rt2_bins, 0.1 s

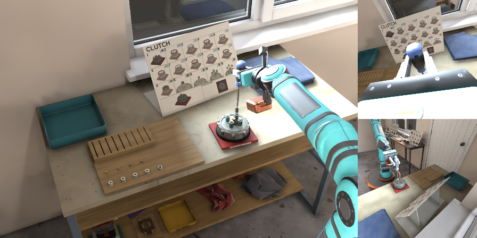R 594 -298 288, 88 -28 -38, -31 -95 0, 33. Camera -161 671 1103, 57 -50 -65, -68 -73 -2

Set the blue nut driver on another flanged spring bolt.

0 128 128 128 128 128 128 255
